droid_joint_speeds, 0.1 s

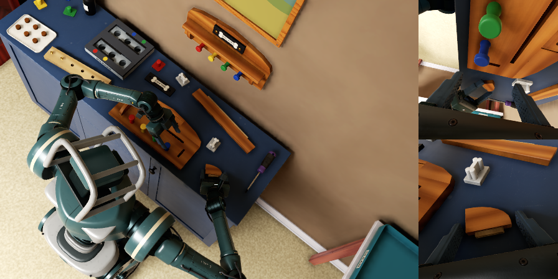R joints 30 76 -58 126 -146 28 35, 447 -226 18, 67 44 -60, 55 -83 1, 84. L joints 67 34 -67 110 -94 70 162, 420 -3 103, 2 -59 -81, 100 4 0, 80. Torso joints 330. Base. Camera -149 -333 1671, 39 12 -91, 61 -78 16

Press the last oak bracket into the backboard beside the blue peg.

[0.01, -0.01, -0.01, -0.01, 0.01, 0.00, -0.01, 0.24, 0.00, 0.00, 0.00, -0.01, 0.01, 0.00, -0.01, 0.27, 0.000, 0.000, 0.000, 0.00]
